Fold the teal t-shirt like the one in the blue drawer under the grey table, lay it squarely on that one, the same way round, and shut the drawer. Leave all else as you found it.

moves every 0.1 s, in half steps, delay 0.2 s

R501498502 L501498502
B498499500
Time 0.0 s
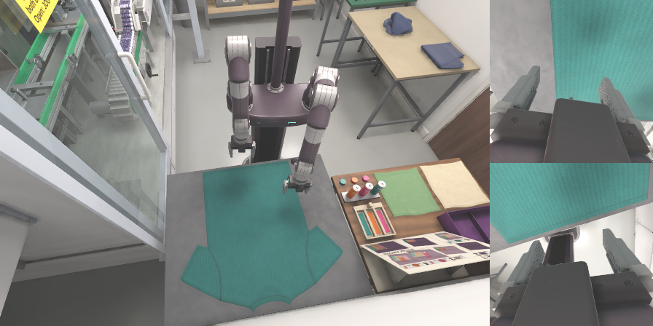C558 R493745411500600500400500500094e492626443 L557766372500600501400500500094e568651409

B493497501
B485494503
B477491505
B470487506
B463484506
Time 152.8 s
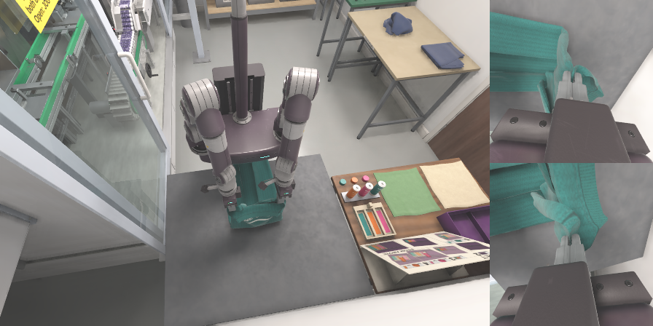C558 R482737339506598481514481403004e468616373 L534737348500598480515480403004e539618389

R502496485e500500496 L502498485e500498481 B491500501
R503496482497500499500e497504495 L503496482 B490500501
R502496480e497504492 L503498479 B489500500
R502498480e500506488 L503496479 B489500500
R502498477 L502496477 B488501500
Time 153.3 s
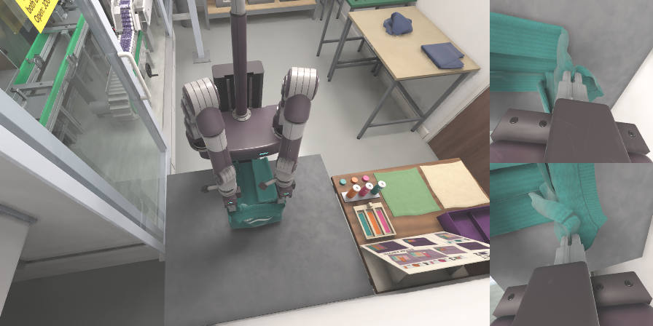C558 R483736339506598481514480403004e468617376 L534738348500598480515480403004e539618389

R503498475 L504498476 B487501500
R503496475 L506498475 B487500500
R503498475 L506498475 B486500501
R502498473 L503498475 B486500501
R503498472 L503498472 B485500500
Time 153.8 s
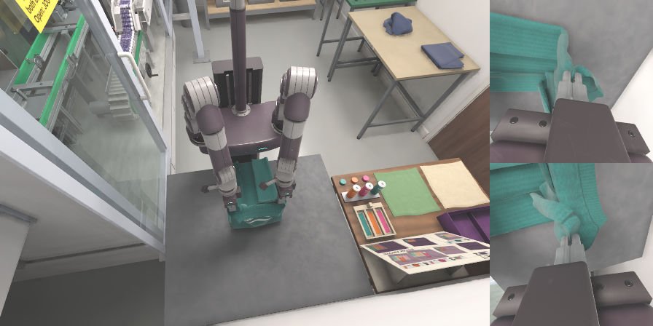C558 R483736339506598481515480403004e467618379 L534737348500598480516480403004e538619392

R505496471 L505498471 B484500500
R503498472 L505496471 B484500500
R504498469 L504496469 B484500500
R504498469 L504498469 B484500500
R503498467 L505500466 B483500501
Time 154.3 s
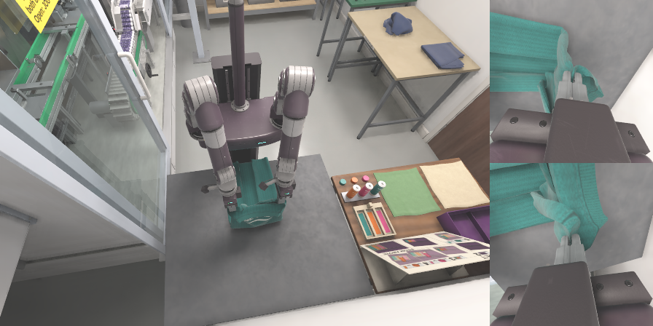C558 R483736338506598481515480403004e467621384 L534737348500598480515480403004e538622396

R503498467 L503498467 B483501501
R504498469 L504496469 B483501500
R507498470 L506496468 B483500500
R505498466 L505498466 B482500501
R503496467 L503498467 B482500501
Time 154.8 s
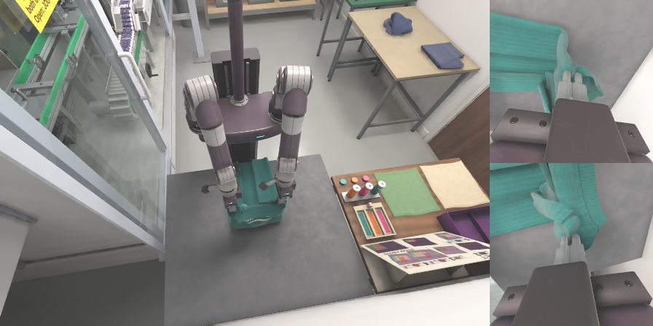C558 R483736338506598481515480403004e466624388 L535737347500598480516480403004e538625401

R505496466 L505498466 B482500500
R506498468 L506498468 B483500500
R505498466 L504498469 B483500500
R505498466 L505498466 B483500500
R504498469 L504498469 B483500500
